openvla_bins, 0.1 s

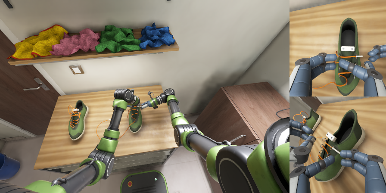R -27 81 933, -76 32 56, 50 -26 83, 11, tips 0 -15 129, 12 14 130, -12 13 131. L -103 65 897, -23 29 93, 97 10 21, 4, tips 0 11 129, 12 -10 131, -12 -10 131. Base. Camera 1785, 0 -60 -80

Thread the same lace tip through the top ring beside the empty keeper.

127 128 129 128 131 126 23 128 128 128 128 128 128 128 128 128 125 129 127 128 128 128 11 128 129 127 128 127 128 128 127 128 128 128 128
